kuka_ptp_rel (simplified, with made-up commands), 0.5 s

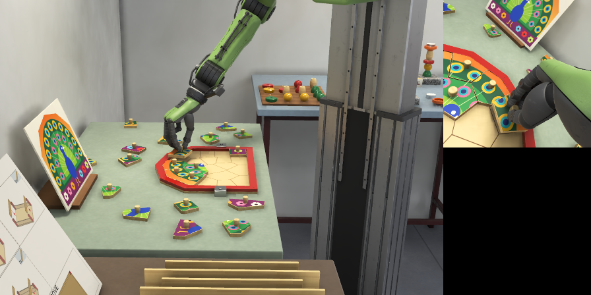R joints -41 40 98 -25 62, 251 -391 830, 5 10 -99, 91 -42 0, 4, tips 16 36 124, 24 54 126, 6 55 125, -11 42 57. Torso joints 875. Base. Camera 1354 793 1404, -69 -64 -34, -68 73 1

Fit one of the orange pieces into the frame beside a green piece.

PTP_REL {A1 0.60, A2 -1.09, A3 -2.80, A4 4.35, A5 -2.77}
GRIP(0.0)
